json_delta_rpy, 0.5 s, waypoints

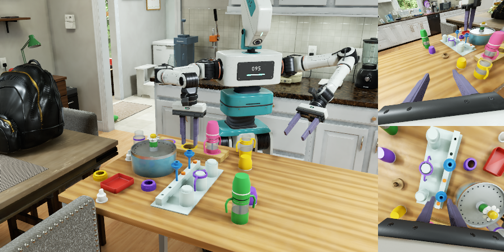R 522 -442 156, 0 1 -100, -53 -85 0, 40. L 544 27 155, 40 -75 -53, -88 -47 0, 75. Base. Camera 1866 -760 715, -92 22 -33, 23 97 0

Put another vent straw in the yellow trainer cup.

{"right": {"position": {"x": 0.7, "y": -0.7, "z": -36.1}, "rotation": {"roll": -0.5, "pitch": -0.2, "yaw": 1.1}}, "left": {"position": {"x": -0.2, "y": -0.1, "z": 0.5}}, "base": {"forward": 0.1, "left": 0.0, "turn_left": 0.0}}
